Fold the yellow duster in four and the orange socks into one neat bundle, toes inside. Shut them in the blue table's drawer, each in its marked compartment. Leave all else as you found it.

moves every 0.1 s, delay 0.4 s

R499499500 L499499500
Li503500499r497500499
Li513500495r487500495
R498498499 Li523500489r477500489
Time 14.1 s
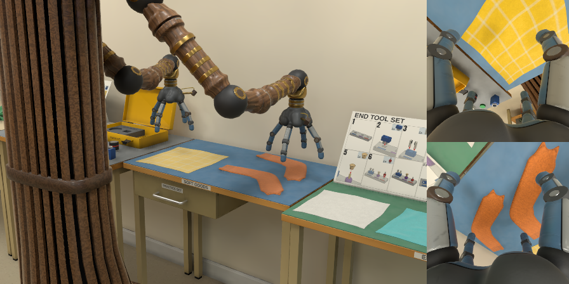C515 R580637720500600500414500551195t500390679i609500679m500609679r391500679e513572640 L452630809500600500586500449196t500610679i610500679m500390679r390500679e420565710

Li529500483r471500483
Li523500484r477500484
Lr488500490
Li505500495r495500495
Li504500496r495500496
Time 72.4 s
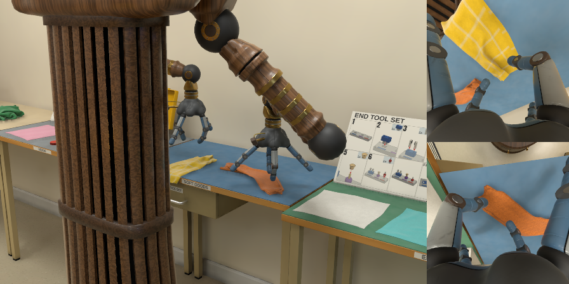C515 R555650692500600500498500600066t500457678i646500658m500543679r354500658e581593592 L477637773500600500417500556066t500542679i642500661m500457679r354500658e378535786

hold
hold
L500500500
hold
L500499499
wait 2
R500510498500498500500
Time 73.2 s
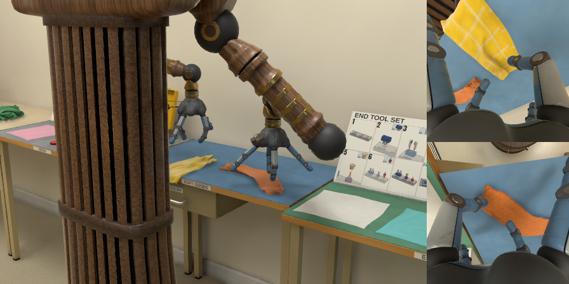C515 R555650692500600500499500600066t500457678i646500658m500543679r354500658e581593592 L477637773500600500417500556066t500542679i644500659m500457679r354500658e378535786

R501521498500496500500
R502522498501495500500
R501518498501496500500
R501513498
R500510499
R499509499
R499508499
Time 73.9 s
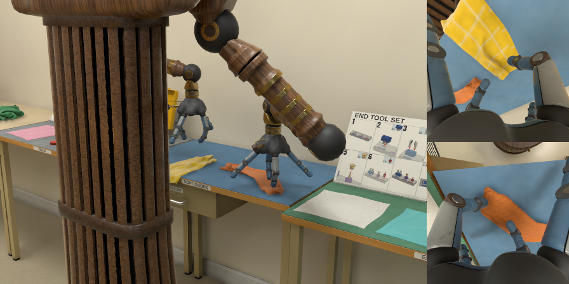C515 R555657692500600500493500600066t500457678i646500658m500543679r354500658e581593591 L477637773500600500417500556066t500542679i644500659m500457679r354500658e379535786

R499506498
Rt500501500i499500501m500498500
R500506499t500504499i495500504m500493499r503500503
Rt500508498i492500506m500488497r507500506
R499506500t500511497i492500506m500484495r509500508
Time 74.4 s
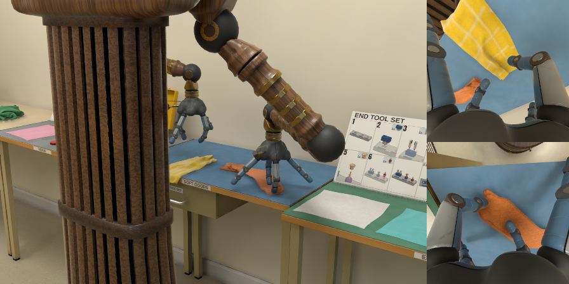C515 R556662692500600500492500600066t500457678i646500658m500542678r354500658e580594590 L477637773500600500417500556066t500542679i644500659m500457679r354500658e379535786

R499506501t500511497i492500506m500486495r508500506
R499505503t500510497i492500506m500490497r508500506
R499504505t500509498i492500505m500494499r507500505
R499503505t500508498i492500505
R498504504t500507498i492500505m500496499
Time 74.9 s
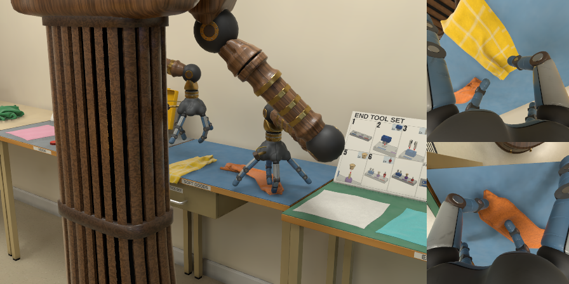C515 R556663691500600500492500600054t500461677i639500663m500534676r360500663e580594590 L477637773500600500417500556066t500542679i644500659m500457679r354500658e379535786

R498503504t500506499i492500505m500496499r499500499
R498502504i491500505
R499502504t500505500i491500504
R499502504m500498500
R499502504t500504499
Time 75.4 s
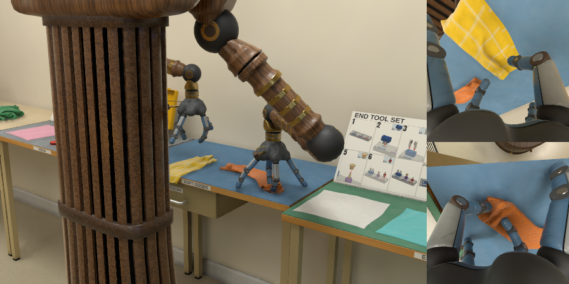C515 R556663693500600499492501600034t500469674i627500671m500523672r373500672e580595592 L477637773500600500417500556066t500542679i644500659m500457679r354500658e379535786

R499503504t500504499i499500501m500498500
R498502503t500504499m500498500
R498502504
R499502504t500503500m500498500
R499502503t500503500
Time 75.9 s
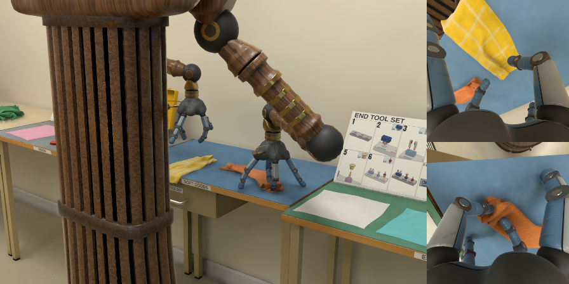C515 R556663695500600499492501600025t500474674i616500676m500519671r376500674e580595594 L477637773500600500417500556066t500542679i644500659m500457679r354500658e379535786

R499502503
R498502504t500503500m500498500
R498502504
R499502503t500503500
R499502503t500503500m500498500
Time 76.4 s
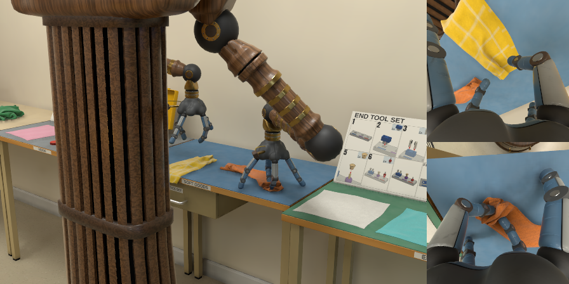C515 R555663696500600499492501600018t500478673i616500677m500516671r376500674e580595596 L477637773500600500417500556066t500542679i644500659m500457679r354500658e379535786

R499502504
Rt500503500m500498500
hold
Rt500503500m500498500
hold
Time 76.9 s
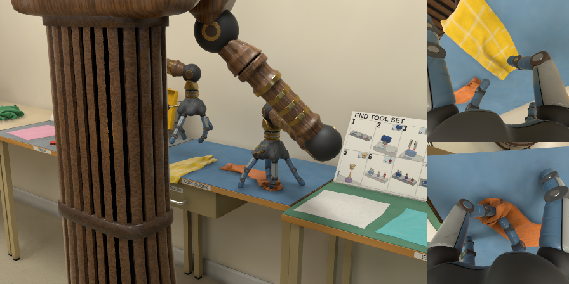C515 R555663698500600499492501600013t500481673i616500677m500513671r376500674e580595597 L477637773500600500417500556066t500542679i644500659m500457679r354500658e379535786

R499500500500499500500t500503500m500498500
R499492502497499499500m500498500
R498483504494498499500t500503499m500497499
R498479506492498499500t500503499m500497499e517482533
R497479508491498498500t500503499m500497499e523473539
R497480510491498498500m500497499e522470543
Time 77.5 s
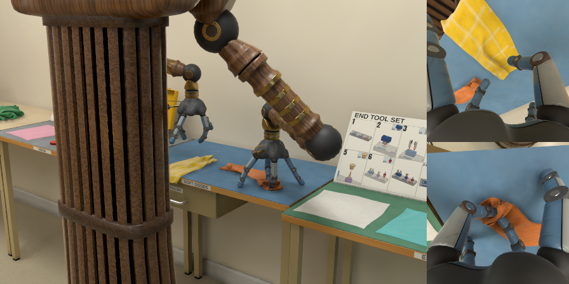C515 R555663699500600498491502600006t500484674i616500677m500510671r376500674e580595598 L477637773500600500417500556066t500542679i644500659m500457679r354500658e379535786

R496481512492498499500t500503499e519470544
R495483515492497499500m500496499e515470546
R495486516491497499500e511470548
R495489517491498499500t500504498m500496498e506470548
R495491518492498499500m500496498e502471547
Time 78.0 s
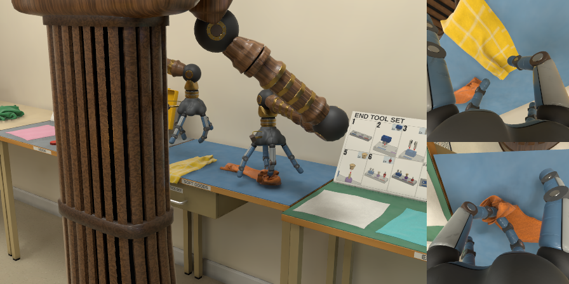C515 R554652703504598483488517598004t500486674i616500677m500509672r376500674e589585616 L477637773500600500417500556066t500542679i644500659m500457679r354500658e379535786

R495494518492498499500t500505498e498472546
R494498518492498499500e494474545
R495501517492498498500e491476543
R495504516492498498500m500495498e487479542
R495508515492498499500e484481540
